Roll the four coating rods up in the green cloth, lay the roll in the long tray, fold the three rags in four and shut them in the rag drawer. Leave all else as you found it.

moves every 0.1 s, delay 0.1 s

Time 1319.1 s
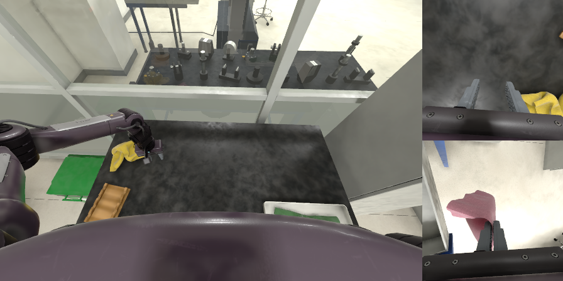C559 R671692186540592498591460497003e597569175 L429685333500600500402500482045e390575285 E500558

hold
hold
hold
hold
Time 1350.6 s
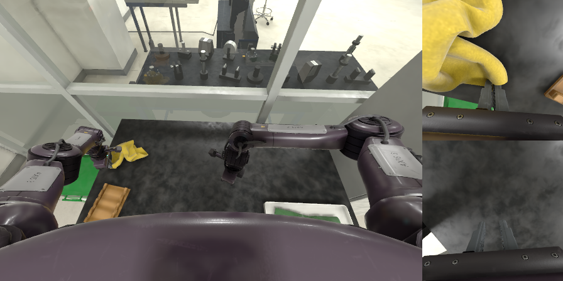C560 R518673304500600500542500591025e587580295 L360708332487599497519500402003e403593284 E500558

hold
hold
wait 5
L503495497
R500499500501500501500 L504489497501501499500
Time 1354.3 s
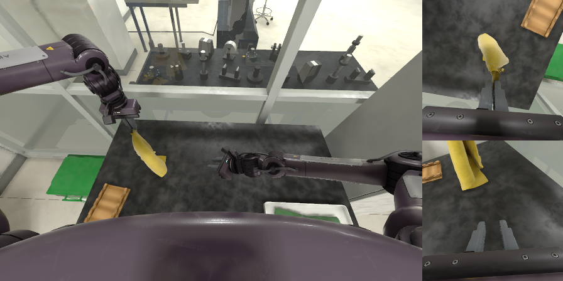C560 R497669319434567533545500589025e607587274 L423629340499600501400499496002e385539280 E500558

R493497504505500508500 L523479501500518500500e514488510
R494497504504500507500 L523481501499519500500e515489511
R494497504504501508500 L522481501500519500500e518483510
R494497505504501508500 L522481501500518500500e518480508
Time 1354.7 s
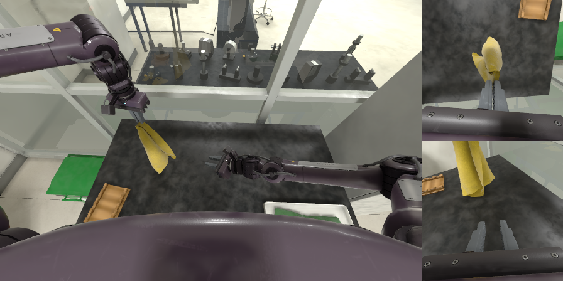C560 R493667322426555539546500589025e606591272 L435619341499600500404499528002e392529284 E500558

R494497505504500508500 L522482501500518500500e518484508
R494496504504500508500 L522483501500518500500
R494497503504500507500 L520485501500516499500
R495497503503501506500 L516487501500514499500
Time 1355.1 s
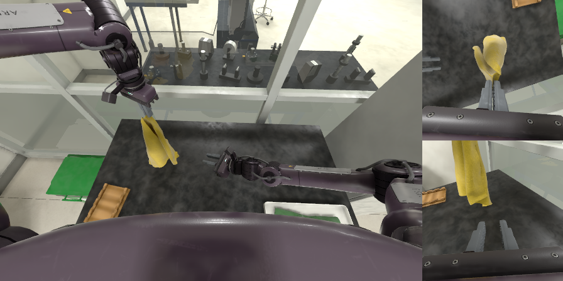C560 R491666324421545541546500589025e605593271 L443612342499600501414499551002e397524286 E500558

R497497502502501504500 L511491500500510500500
R498498501501500502500 L507494499500506500500
R498499500501500501500 L503497499500503500500
hold
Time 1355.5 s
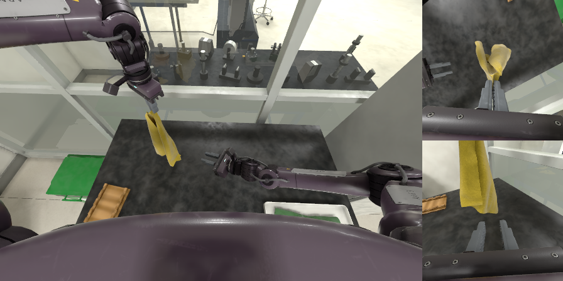C560 R489665325418538543547500588025e603595271 L448608342500600500423500564002e401521287 E500558

hold
L500499498
hold
hold
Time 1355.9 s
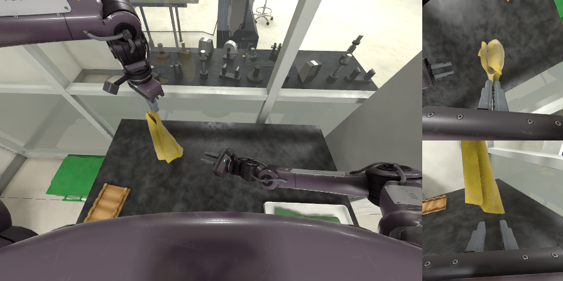C560 R489665325418538543547500588025e603595271 L448608343500600500423499564002e401521287 E500558

L499500499
hold
L499500499
hold
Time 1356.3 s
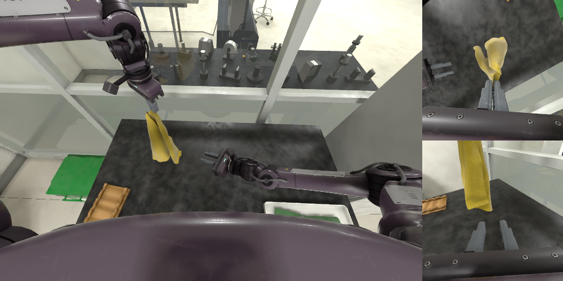C560 R489665325418538543547500588025e603595271 L448608343500600500423499564002e401521287 E500558

hold
hold
hold
hold
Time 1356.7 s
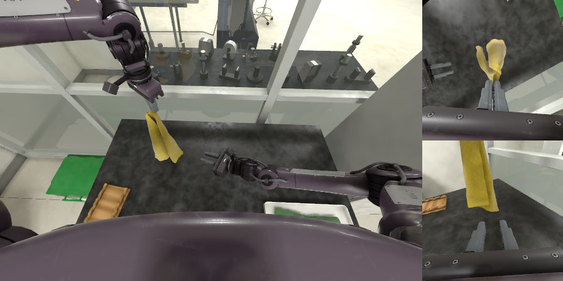C560 R489665325418538543547500588025e603595271 L448608343500600500423499564002e401521287 E500558

hold
hold
hold
hold
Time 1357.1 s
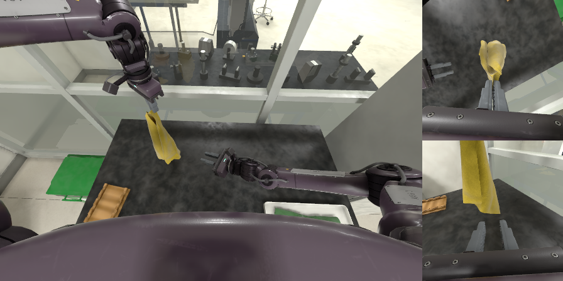C560 R489665325418538543547500588025e603595271 L448608343500600500423499564002e401521287 E500558

hold
hold
hold
hold
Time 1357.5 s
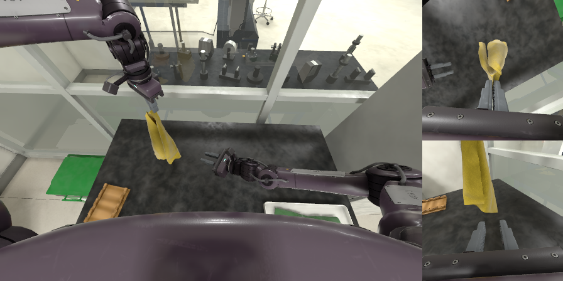C560 R489665325418538543547500588025e603595271 L448608343500600500423499564002e401521287 E500558

hold
hold
hold
hold
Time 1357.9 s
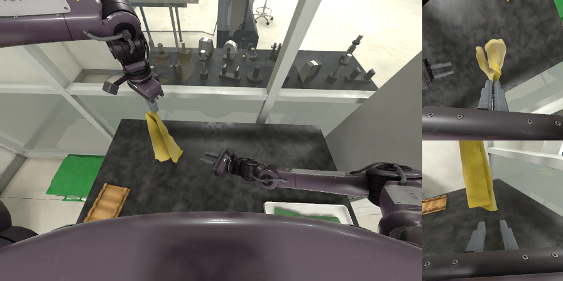C560 R489665325418538543547500588025e603595271 L448608343500600500423499564002e401521287 E500558

hold
hold
hold
hold
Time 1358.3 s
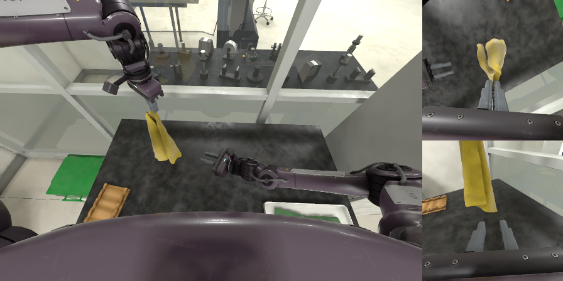C560 R489665325418538543547500588025e603595271 L448608343500600500423499564002e401521287 E500558

hold
hold
hold
hold
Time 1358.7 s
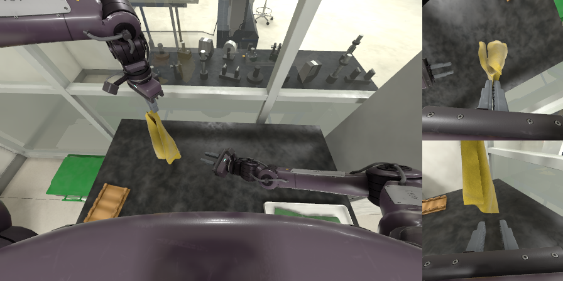C560 R489665325418538543547500588025e603595271 L448608343500600500423499564002e401521287 E500558

hold
hold
hold
hold
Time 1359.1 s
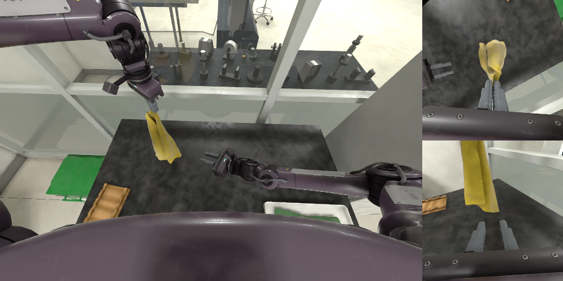C560 R489665325418538543547500588025e603595271 L448608343500600500423499564002e401521287 E500558

hold
hold
hold
hold
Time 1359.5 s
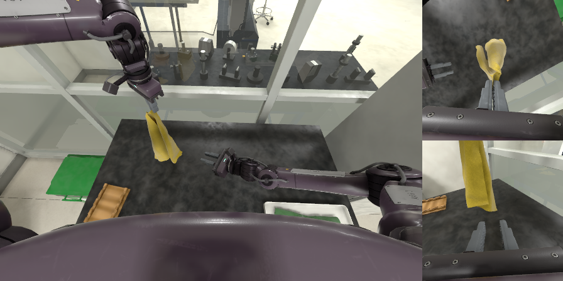C560 R489665325418538543547500588025e603595271 L448608343500600500423499564002e401521287 E500558

hold
hold
hold
hold
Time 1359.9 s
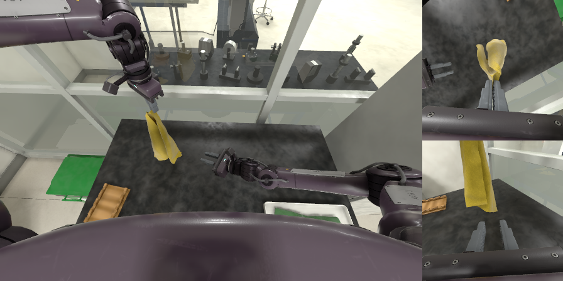C560 R489665325418538543547500588025e603595271 L448608343500600500423499564002e401521287 E500558

hold
hold
hold
hold
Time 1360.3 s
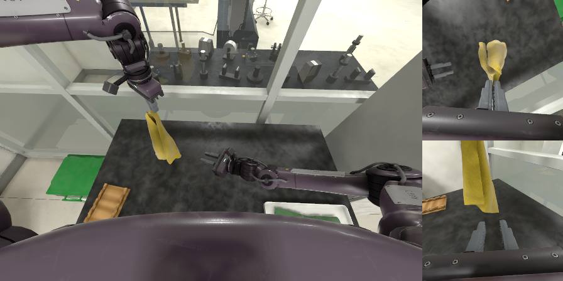C560 R489665325418538543547500588025e603595271 L448608343500600500423499564002e401521287 E500558

hold
hold
hold
hold
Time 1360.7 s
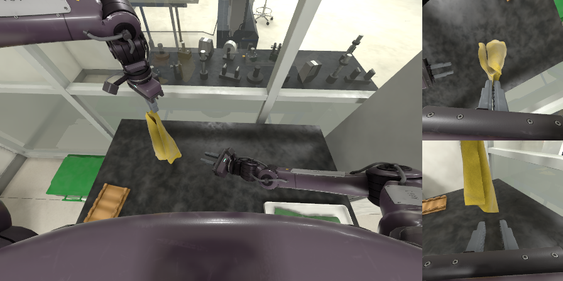C560 R489665325418538543547500588025e603595271 L448608343500600500423499564002e401521287 E500558

hold
hold
hold
hold
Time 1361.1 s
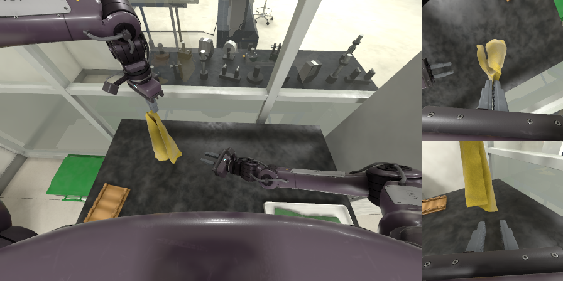C560 R489665325418538543547500588025e603595271 L448608343500600500423499564002e401521287 E500558

hold
hold
L500499499500501500500
R501499499500499500500 L501500498500502500500
L502500498500503500500
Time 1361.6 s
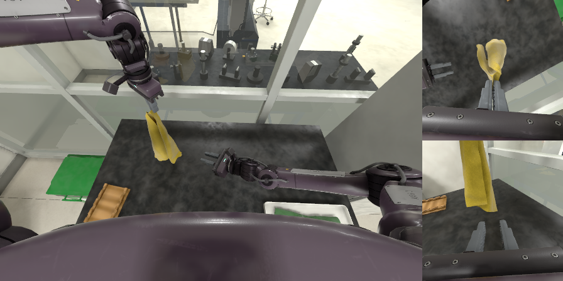C560 R489665325418538543547500588025e603595271 L448608343500600500424500565002e401521287 E500558

R501500499500499500500 L502499498500505500500
R501500498500498500500 L503499498500507500500
R501499498500497500500 L504500498500508500500
R501499498500497500500 L504500497500509500500
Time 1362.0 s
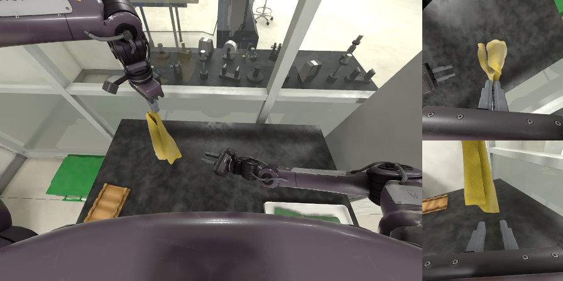C560 R489665325417538541544500590025e603595271 L449608342500600500430500571002e402521288 E500558

R501499498500496500500 L505500497500511500500
R501500498500496500500 L506499497500513500500
R501499498500496500500 L506499497500513500500
R501499498500496500500 L505500498500513500500
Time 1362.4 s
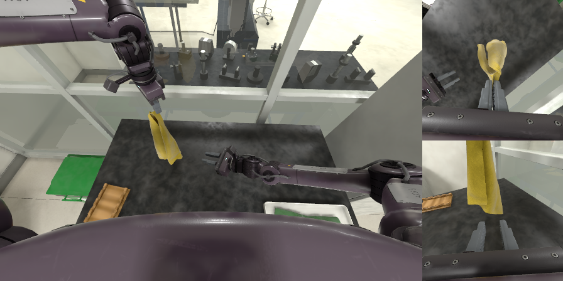C560 R490666325415538537540500592025e604594272 L451609342500600500441500581002e403520288 E500558

R502499498500495500500 L505500498500514500500
R502500498500495500500 L505499498500514500500
R501500498500496500500 L505499498500513500500
R501499497500496500500 L505499498500513500500
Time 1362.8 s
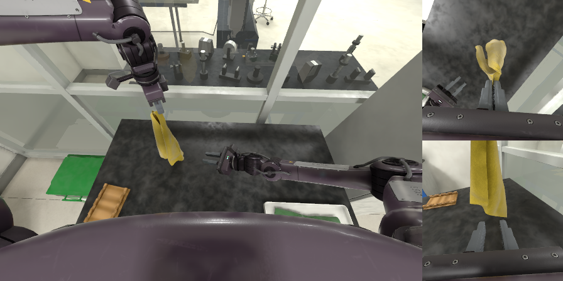C560 R490665325413538531533500594025e604592273 L454609342500600500460500592002e404520289 E500558

R501499497500496500500 L505499498500514500500
R501499498500496500500 L505499497500513500500e508495502
R501499499501495500500 L505499497500513500500
R501499498501495500500 L506499498500514500500
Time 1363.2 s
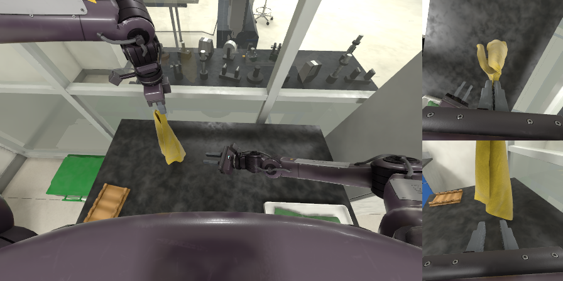C560 R491665324411538525528500596025e604591274 L456609341499600500479500598002e406518289 E500558

R501499498500496500500 L505500498500514500500
R501499498500496500500 L505500498500513500500
R501499498500496500500 L505499498500513500500
R501499498500496500500 L505499498500513500500
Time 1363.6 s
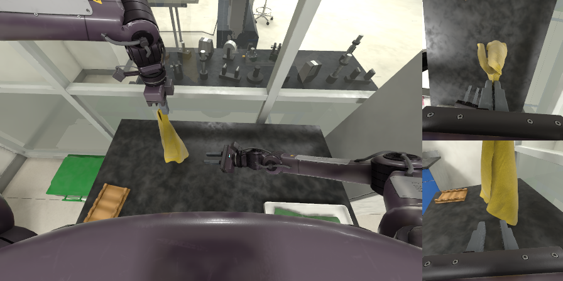C560 R491665323409537519521500598025e603590276 L458609341499600500500500600002e408517289 E500558

R501499498500495500500 L505499498500513500500
R501500498500496500500 L505499498500513500500
R501499498500496500500 L504499498500512500500
R501499498500496500500 L504499498500510500500
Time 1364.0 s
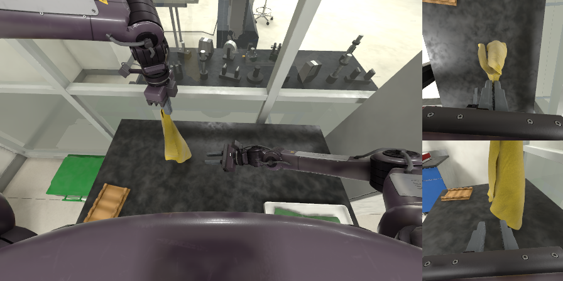C560 R492665323408537513514500599025e603589277 L461609341499600500523500597002e410515290 E500558

R501499498500497500500 L503499498500509500500
R501500498500498500500 L502500498500507500500
L502500498500505499500
R500499499500499500500 L501499498500504500500
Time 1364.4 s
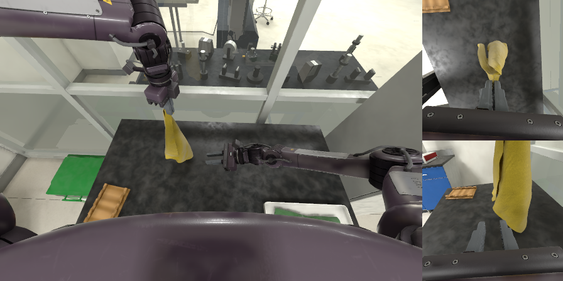C560 R493665323408537509509500600025e602588278 L463609340499600500535500594002e411515290 E500558

L500499498
L500499498500501500500
hold
hold
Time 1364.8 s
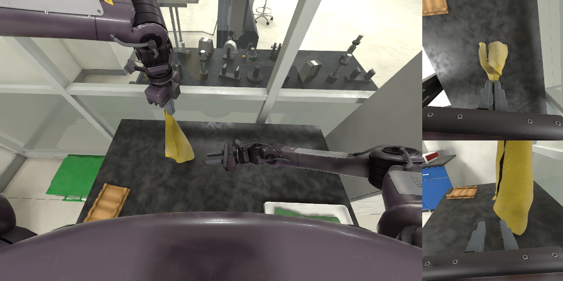C560 R493665323407537508509500600025e602588278 L463609340499600500537500593002e412515290 E500558

hold
hold
L499500499
hold
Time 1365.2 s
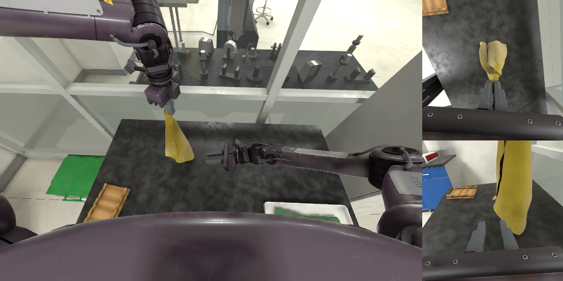C560 R493665323407537508509500600025e602588278 L463609340500600500538500593002e412515290 E500558

hold
hold
L499499498
hold
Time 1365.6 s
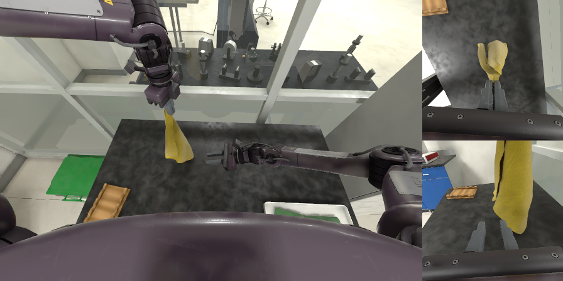C560 R493665323407537508509500600025e602588278 L463609340500600500538500593002e412515290 E500558

hold
hold
hold
hold
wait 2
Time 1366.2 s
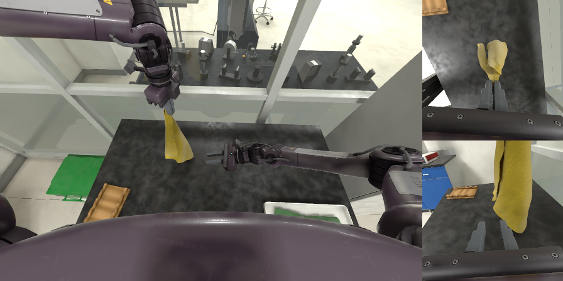C560 R493665323407537508509500600025e602588278 L463609340500600500537500593002e411515290 E500558

hold
hold
hold
hold
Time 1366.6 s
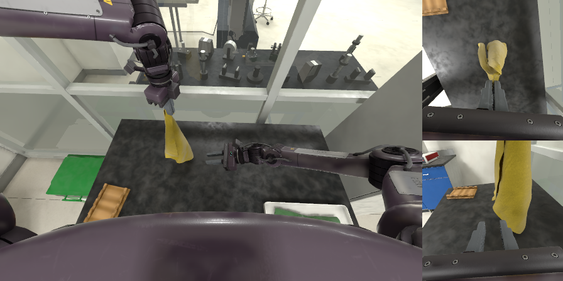C560 R493665323407537508509500600025e602588278 L463609340500600500537500593002e411515290 E500558

hold
hold
hold
hold
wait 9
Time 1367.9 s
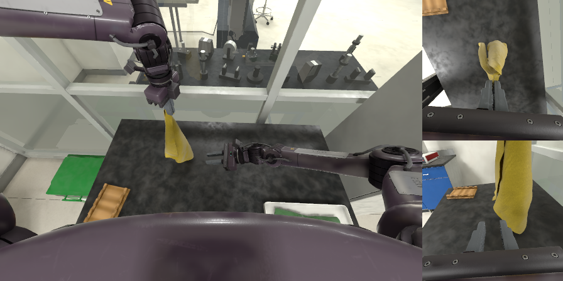C560 R493665323407537508509500600025e602588278 L463609340500600500537500593002e411515290 E500558

hold
hold
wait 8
R497500498
R494500498500500501500
